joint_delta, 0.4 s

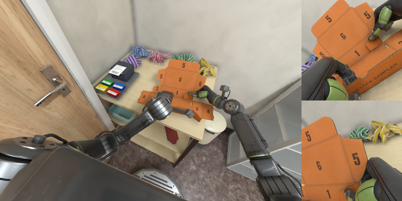R joints 35 23 -35 79 73 -37 33, 596 -33 841, 0 89 -46, 100 0 -1, 0, tips 17 38 123, 17 56 124, 6 45 63, -10 43 56, -22 42 51. L joints 21 9 -40 123 -13 -97 40, 455 70 845, 20 3 -98, -98 -5 -20, 18, tips 15 -30 125, 24 -63 126, 6 -63 125, -10 -40 67, -21 -39 60. Torso joints 372. Base. Camera 92 26 1335, 59 22 -78, 35 -94 0

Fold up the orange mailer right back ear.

R499499499500499501498500t496513495i501486494m500499501r500500500l500500500 L501524478489509520534501t500500500i500501500m500500500r500500500l500500500 B500500500
